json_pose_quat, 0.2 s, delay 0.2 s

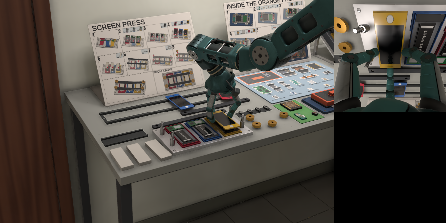R 353 -354 901, 0 0 -100, 100 -4 0, 58, tips 0 -38 152, 33 19 152, -30 17 152. Base. Camera 498 959 1596, 2 -89 -46, -100 -2 1
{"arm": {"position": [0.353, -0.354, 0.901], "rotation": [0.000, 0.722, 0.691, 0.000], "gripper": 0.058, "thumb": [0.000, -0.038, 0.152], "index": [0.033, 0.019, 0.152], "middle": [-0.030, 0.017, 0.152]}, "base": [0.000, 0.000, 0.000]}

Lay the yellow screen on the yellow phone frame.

{"arm": {"position": [0.353, -0.354, 0.898], "rotation": [-0.003, 0.723, 0.691, 0.002], "gripper": 0.043, "thumb": [0.001, -0.026, 0.149], "index": [0.021, 0.005, 0.147], "middle": [-0.024, 0.013, 0.150]}}
